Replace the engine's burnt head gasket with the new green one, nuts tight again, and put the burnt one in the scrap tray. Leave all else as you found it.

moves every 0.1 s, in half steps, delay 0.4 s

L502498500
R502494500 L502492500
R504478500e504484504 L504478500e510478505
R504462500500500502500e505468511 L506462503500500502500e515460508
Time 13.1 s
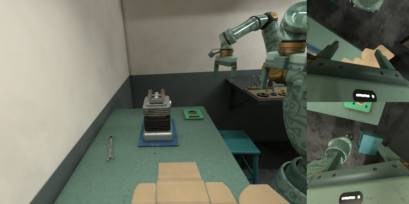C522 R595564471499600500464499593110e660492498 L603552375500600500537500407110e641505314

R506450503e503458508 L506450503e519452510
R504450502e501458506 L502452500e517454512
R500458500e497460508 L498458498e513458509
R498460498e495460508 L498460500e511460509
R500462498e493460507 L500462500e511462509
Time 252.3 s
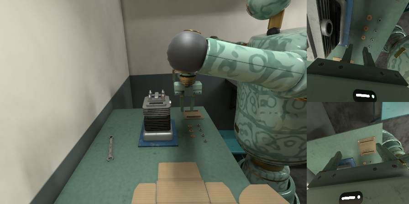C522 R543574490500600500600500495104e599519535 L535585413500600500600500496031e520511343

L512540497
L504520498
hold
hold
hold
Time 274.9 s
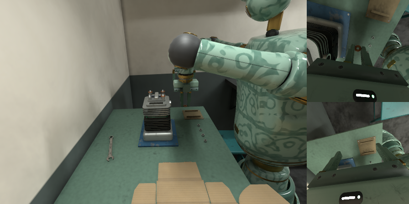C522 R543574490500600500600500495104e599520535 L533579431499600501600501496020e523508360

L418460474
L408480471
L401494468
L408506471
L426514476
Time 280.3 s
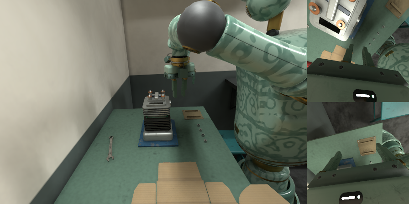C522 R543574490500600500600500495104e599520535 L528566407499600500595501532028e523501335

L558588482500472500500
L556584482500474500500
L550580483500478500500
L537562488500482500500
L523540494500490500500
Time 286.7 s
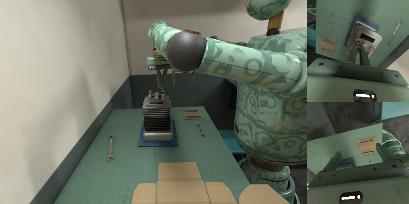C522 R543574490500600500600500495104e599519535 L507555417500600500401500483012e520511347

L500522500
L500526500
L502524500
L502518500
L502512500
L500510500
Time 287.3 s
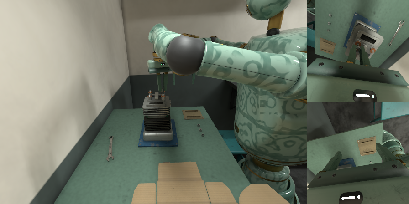C522 R543574490500600500600500495104e599519535 L507559417500600500401500484012e519514346

hold
hold
hold
L500504502500548500500
L500504502500596500500
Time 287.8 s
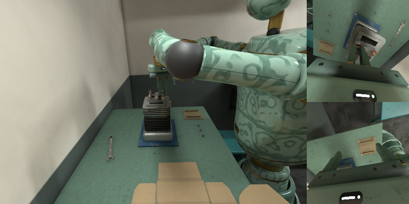C522 R543574490500600500600500495104e599519535 L508562417500600500401500483012e519516346

L500504502500610500500
L500504502500612500500
L500504502502612500500
L500504502502612500500
L500504502500612500500
L500504502500612500500
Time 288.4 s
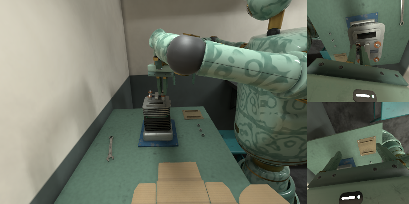C522 R543574490500600500600500495104e599519535 L508562417500600499412500548012e519513346

L500504502502614500500
L500504502502614500500
L500504502502612500500
L500504502502612500500
L500504502500612500500
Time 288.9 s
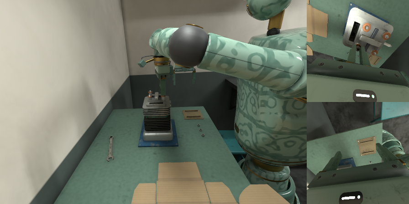C522 R543574490500600500600500495104e599519535 L508562417500600500510500599012e521508346

L500504502500612500500
L500504500502614500500
L500504500502614500500
L500504500502612500500
L500504502500612500500
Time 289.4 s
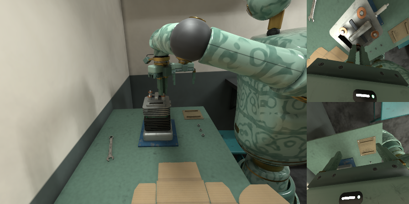C522 R543574490500600500600500495104e599519535 L508562417500600500592500539012e522505347

L500504502500612500500
L500504502502612500500
L500504500502612500500
L500504500500612500500
L500504500500614500500
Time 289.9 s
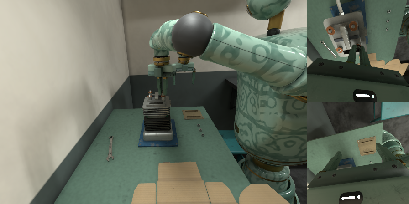C522 R543574490500600500600500495104e599519535 L508562417500600500585500447012e523503347

L500504502500614500500
L500504502500612500500
L500504502502604500510
L500504502500566500509
hold
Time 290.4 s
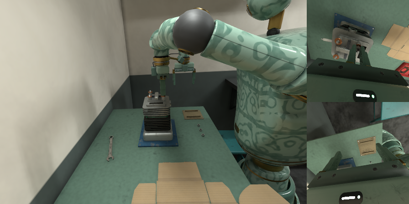C522 R543574490500600500600500495104e599519535 L508562417500600500495500400012e523501347

hold
hold
hold
hold
hold
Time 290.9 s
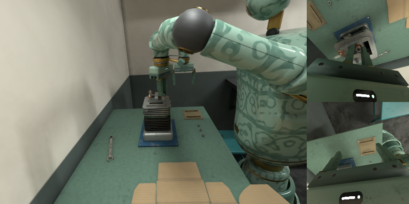C522 R543574490500600500600500495104e599519535 L507563417500600500438500421021e524501347

hold
L500498498500452500500
L500498498500402500500
L502500500500384500500
L502500500500382500500
L500498500500384500500
L500498498500384500500
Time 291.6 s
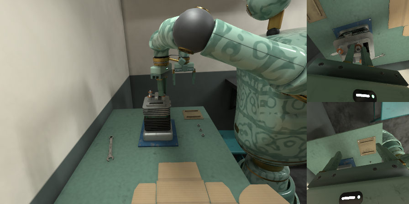C522 R543574490500600500600500495104e599519535 L507563417500600500471500404021e523501347

L500498498500384500500
L502500500500384500500
L502500500500384500500e494514499
L500498500500382500500
L500498500500382500500
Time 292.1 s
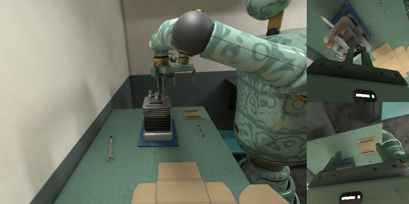C522 R543574490500600500600500495104e599519535 L507563417500600500565500424021e523502347

L502500498498384500500
L502498500498384500500
L502498500500384500500
L502500498500384500500
L500500498500384500500
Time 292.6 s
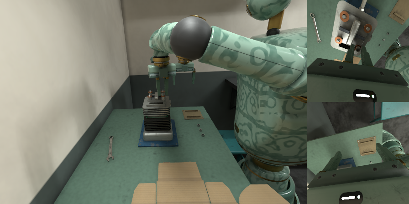C522 R543574490500600500600500495104e599519535 L507563417500600500597500526021e522504346

L500498500498384500500
L500498500498384500500
L502498500500384500500
L502498500500382500500e494520501
L500500498498382500500
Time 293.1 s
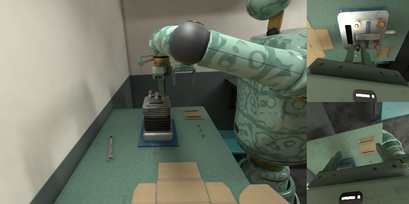C522 R543574490500600500600500495104e599519535 L507562417500600500519500598021e521507346

L500500500498384500500
L502498500500384500500
L502498500500392500500
L502500498500434500500
L500500498500478500479
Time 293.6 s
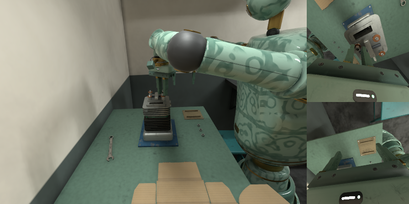C522 R543574490500600500600500495104e599519535 L507562417500600500420500560021e520511346

L500498500500496500500
L500498500
hold
hold
hold
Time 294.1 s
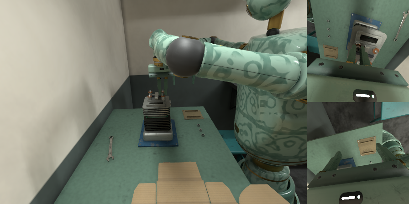C522 R543574490500600500600500495104e599519535 L508562417500600500400500500012e519514346

L500498500500550500500
L500498500500600500500
L500498500500616500500
L500498500500616502500
L500498500500616502500
L500498500500616500500
L500498500502616500500
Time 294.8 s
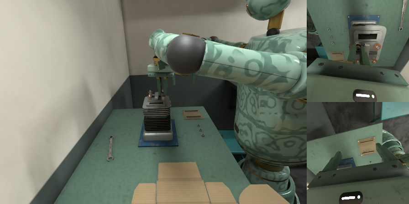C522 R543574490500600500600500495104e599519535 L508562417500600500407500537012e520512346

L500498500502616500500
L500498502502618500500
L500498502502618500500
L500498502502616500500
L500498502502616502500
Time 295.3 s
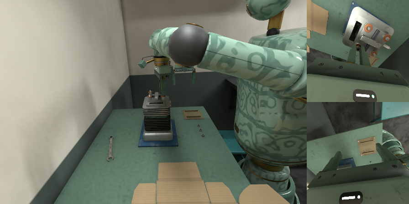C522 R543574490500600500600500495104e599519535 L508562417500600500504500600012e521507346

L500498502502616500500
L500500502502616500500
L500500502502616500500
L500500502502618500500
L500500502502618500500
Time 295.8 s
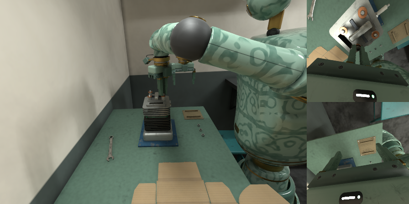C522 R543574490500600500600500495104e599519535 L508562417500600500592500540012e522504346

L500500502502616500500
L500500502502616500500
L500500502502616500500
L502500502502616500500
L502500502502618500500
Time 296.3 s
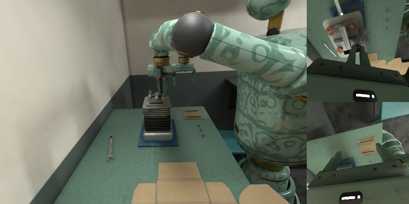C522 R543574490500600500600500495104e599519535 L508562417500600500576500435012e523502347

L502500502500618500500
L502500500500608500510
L500500500502566500509
L500500500500522500500
L502498500500504500500
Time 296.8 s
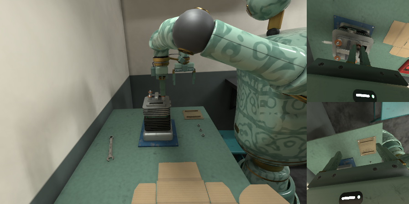C522 R543574490500600500600500495104e599519535 L508562417500600500475500403012e524500347

L502498500
hold
hold
L500500498500450500500
L500500500500400500500
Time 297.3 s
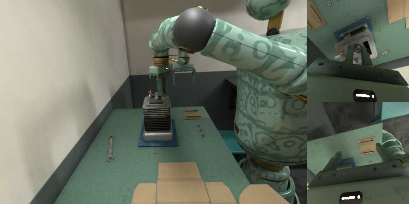C522 R543574490500600500600500495104e599519535 L508562417500600500438500422021e524500347

L502498500500384500500
L502498500500384500500
L500500498500384500500
L500500498500382500500
L502498500500382500500
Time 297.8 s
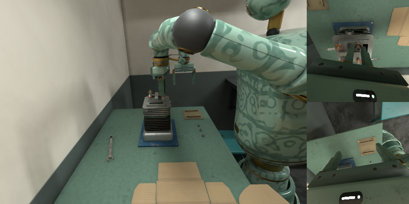C522 R543574490500600500600500495104e599519535 L507563417500600500482500402021e523501347

L502498500500384500500e494514499
L502500500500384500500
L500500498500384500500
L500498498500384500500
L502498500500384500500
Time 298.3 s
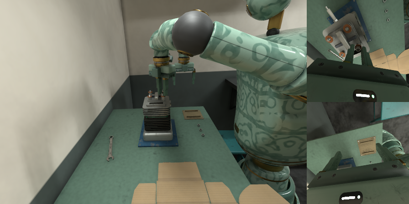C522 R543574490500600500600500495104e599519535 L508562417500600500581500441021e523502346

L502500500500384500500
L502500500500382500500
L500500500498382500500
L500498500500384500500
L502498500500384500500
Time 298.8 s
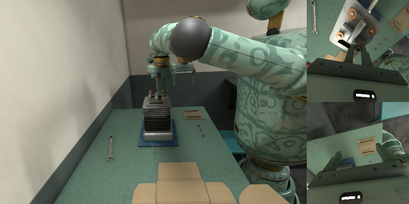C522 R543574490500600500600500495104e599519535 L507562417499600500589500546021e522505346

L502500498500384500500
L502500500500384500500
L500500498500384500500
L500498500500384500500
L502498500498384500500
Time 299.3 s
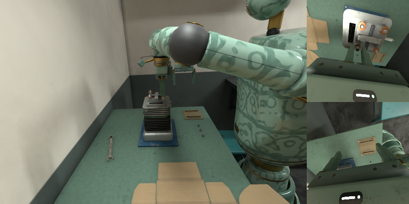C522 R543574490500600500600500495104e599519535 L508562417500600500486500599021e521508346

L502500500498384498500
L502500500500390500500
L500500498500432500500
L500498498500478500479
hold
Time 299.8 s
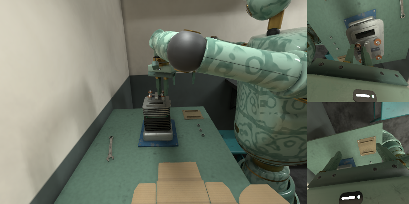C522 R543574490500600500600500495104e599519535 L508562417500600500405501531021e520512346

hold
hold
hold
hold
L500498500500550500500
L500498500500598500500
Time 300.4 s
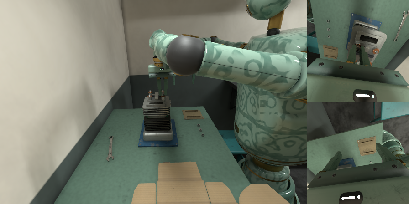C522 R543574490500600500600500495104e599519535 L508563417500600500400500501012e519513346

L500498500502614500500
L500498500502618500500
L500500500502618500500
L500500500502616502500
L498500500502616502500
L498500500500618500500
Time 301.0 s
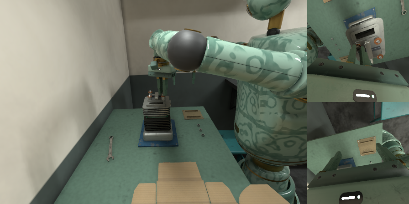C522 R543574490500600500600500495104e599519535 L508563417500600500432501574012e520510346

L498500502500618500500
L498500502502616500500
L500500502502616500500
L500500502502616500500
L500500502502616500500
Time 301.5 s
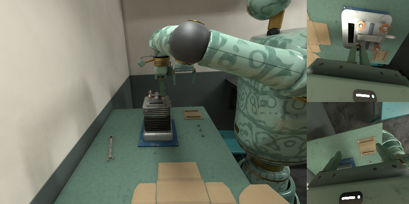C522 R543574490500600500600500495104e599519535 L508563417500600500526500596012e521507346

L500500502502616500500
L500500502502616500500
L500500502502618500500
L500500502502618500500
L500500502502616500500
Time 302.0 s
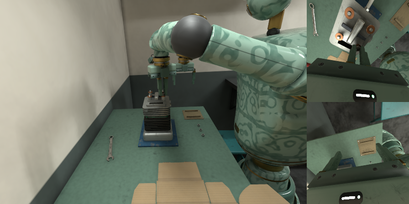C522 R543574490500600500600500495104e599519535 L508563417500600499600500508012e522503347

L500500502502616500500
L502500502502616500500
L502500502502616498500
L502500502500618498500
L502500502500618500500
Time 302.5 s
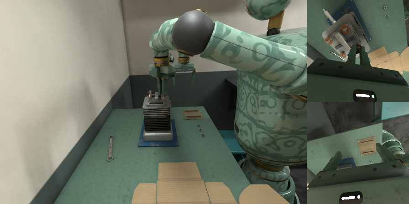C522 R543574490500600500600500495104e599519535 L507563417500600500560500420012e523502347

L502500500502608500510
L502500500502566500509
L500500500500522500500
hold
L502498500500500500500
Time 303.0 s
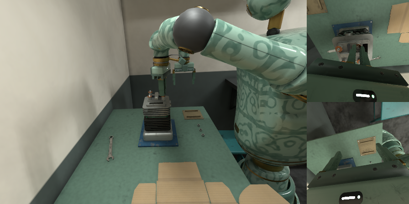C522 R543574490500600500600500495104e599519535 L508563417500600500447500415022e524500347

hold
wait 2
L500500500500454500500
L500500500500408500500
L500498498500394500500
L502498498500394500500
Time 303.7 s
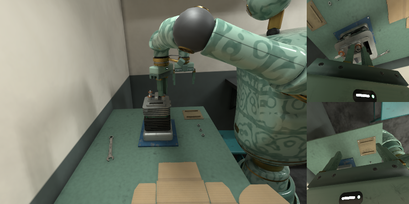C522 R543574490500600500600500495104e599519535 L508563417500600500438500421021e524500347

L502500500500394500500
L500500500500394500500
L500498498500394500500
L502498498500394500500e494514497
L502500500500394500500
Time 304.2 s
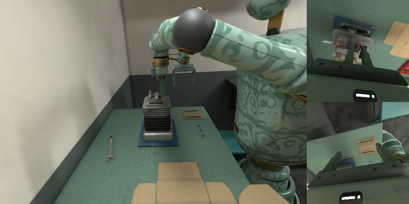C522 R543574490500600500600500495104e599519535 L508563417500600500519500402021e523501347

L500500500498392500500
L502498500500392500500
L502498500500394500500
L500500498500394500500
L500500500500394500500
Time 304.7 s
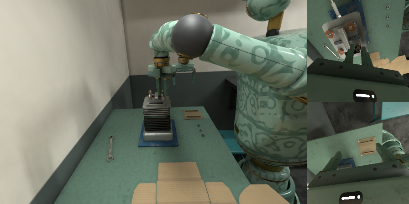C522 R543574490500600500600500495104e599520535 L507563417500600500589500455021e522504346

L502500500500394500500
L502498500500402500500
L502498498500438500500
hold
L500500500
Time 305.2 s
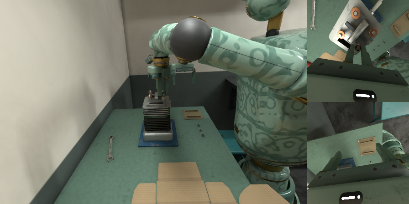C522 R543574490500600500600500495104e599520535 L507563417500600500579500562021e521506346

hold
L502500500500500500479
hold
hold
L502498500
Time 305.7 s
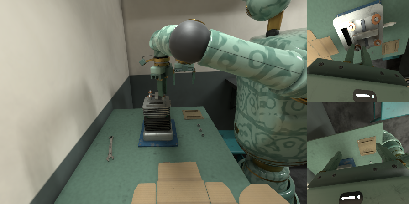C522 R543574490500600500600500495104e599520535 L507563417500600500551500586021e521506346

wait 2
L502498500500548500500
L502498500500598500500
L502498500500612500500
L502498500500612500500
L500498500500614500500
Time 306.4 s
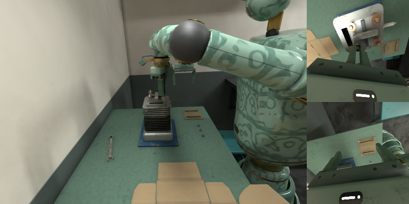C522 R543574490500600500600500495104e599520535 L507563417500600500555500584012e521506346

L500498500500614500500
L500498500502614500500
L500498500502614500500
L500498500500614500500
L498498500500614500500
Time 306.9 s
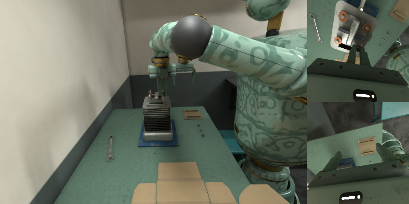C522 R543574490500600500600500495104e599520535 L508563417500600500600500491012e522503347

L498498500500614500500
L498498500500614500500
L498498500502614500500
L498498502502606500500
L498498502500566500500
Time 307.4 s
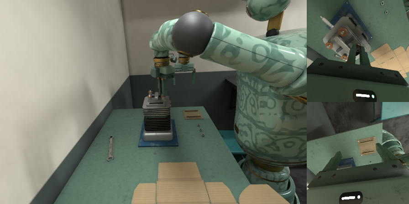C522 R543574490500600500600500495104e599520535 L508563417500600500538500407012e523502347

L500498502500524502500
hold
hold
L500498502502500500510
L500498502502500500508
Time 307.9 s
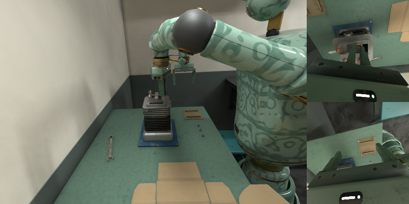C522 R543574490500600500600500495104e599520535 L508563417501600499458500409013e524501347

L500500500500500500500
hold
hold
hold
L502498500
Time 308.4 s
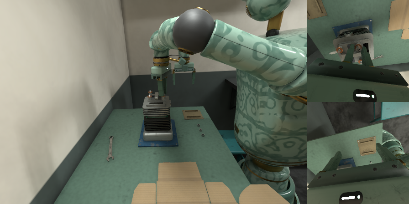C522 R543574490500600500600500495104e599520535 L508563417500600500457500410021e523501347

L502492500
L502482500
L500470498
L504462498500496500500
L516468498500480500500
L535482495500458500500
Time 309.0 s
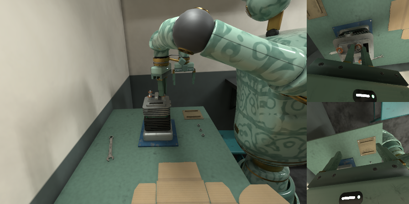C522 R543574490500600500600500495104e599520535 L508562417500600500457500410021e524500347

L553504491500432500500
L565526489500410500500
L567542489500400500500
L561554490500396500503
L557564492500394498500
